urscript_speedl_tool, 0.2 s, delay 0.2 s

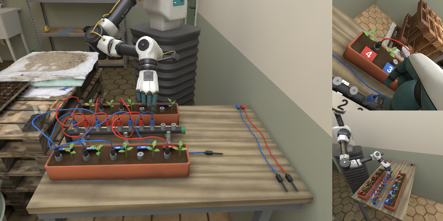R -44 434 701, 0 100 -5, 6 -5 -100, 10, tips 15 29 125, 15 65 126, 7 43 72, -10 41 66, -21 39 59. Base. Camera 586, 1 53 85, 100 -1 0

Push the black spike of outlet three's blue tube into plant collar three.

speedl(in_tool([0.182, 0.072, 0.003, -0.06, 0.53, 0.24]), a=5)
rq_move(231)
set_thumb([0.000, 0.000, 0.000])
set_index([0.003, -0.005, 0.001])
set_middle([0.000, 0.000, 0.000])
set_ring([0.000, 0.000, 0.000])
set_little([0.000, 0.000, 0.000])
set_base([0.000, 0.000, 0.00])
